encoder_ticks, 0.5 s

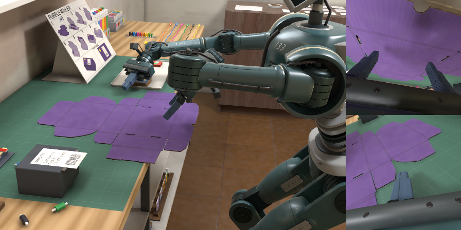R joints 69 44 -74 57 -40 57 -80, 637 -213 34, 33 83 -44, 93 -37 0, 0. L joints 96 15 -101 118 -124 88 -74, 433 1 51, 59 0 -81, 1 100 1, 98. Torso joints 292. Base. Camera 232 1296 615, 13 -90 -41, -99 -16 3
2834,2546,1208,2699,1589,2694,1133,0,3145,2223,899,3392,637,3052,1202,98,292,0,0,2048

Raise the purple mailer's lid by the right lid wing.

2865,2453,1216,2529,1589,2771,1090,0,3098,2211,847,3379,570,3027,1231,98,292,0,0,2048
